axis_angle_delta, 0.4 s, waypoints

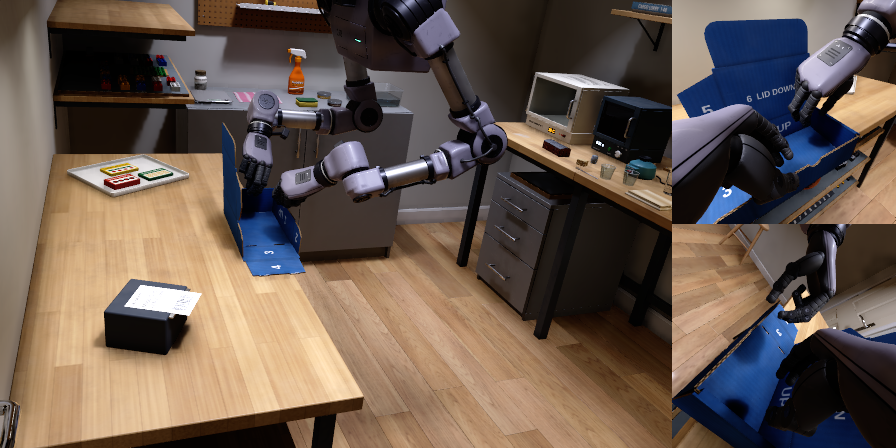R 289 -48 912, 32 1 -95, 0 100 1, 36, tips 15 20 124, 23 71 125, 5 71 125, -11 40 66, -27 38 59. L 214 64 921, -7 -53 -85, -97 23 -6, 17, tips 16 -31 124, 22 -63 125, 5 -63 125, -11 -41 62, -27 -38 57. Base. Camera 652 1407 1485, -36 -84 -40, -93 34 11

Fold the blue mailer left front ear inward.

right position: 0.6 1.6 -4.8; rotation: 0.87 -0.25 0.42 2.3; gripper: 4.6; thumb: 0.0 -0.4 0.0; index: 0.1 0.5 0.0; middle: 0.0 0.4 0.0; ring: 0.0 0.0 0.0; little: 0.0 0.0 0.0
left position: -1.0 2.5 0.2; rotation: 0.27 -0.67 -0.69 16.9; gripper: 2.0; thumb: -0.1 0.1 0.0; index: 0.0 -0.1 0.0; middle: 0.0 -0.1 0.0; ring: 0.0 0.1 0.4; little: 0.0 0.1 0.2
base: 0.0 0.0 0.0
